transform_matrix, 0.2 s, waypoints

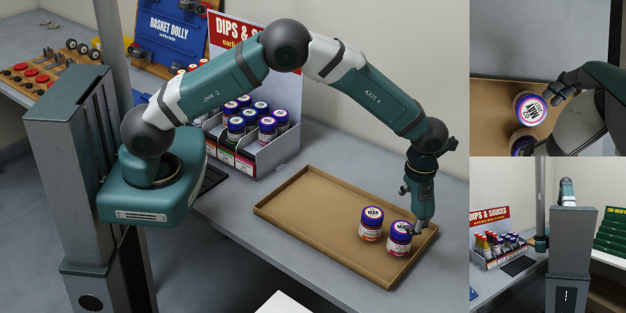R 640 88 147, -21 57 -80, 26 -75 -60, 68, tips 15 5 124, 24 88 126, 6 89 126. Base. Camera 390 -868 963, -14 80 -58, 99 15 -3
matrix: 0.943 0.261 -0.208 0.640 0.333 -0.754 0.567 0.088 -0.009 -0.603 -0.797 0.147; gripper: 0.068; thumb: 0.015 0.005 0.124; index: 0.024 0.088 0.126; middle: 0.006 0.089 0.126
base: 0.000 0.000 0.000

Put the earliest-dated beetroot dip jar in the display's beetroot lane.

matrix: 0.943 0.261 -0.205 0.640 0.332 -0.755 0.566 0.087 -0.007 -0.601 -0.799 0.130; gripper: 0.075; thumb: 0.015 0.000 0.124; index: 0.024 0.093 0.126; middle: 0.007 0.094 0.126
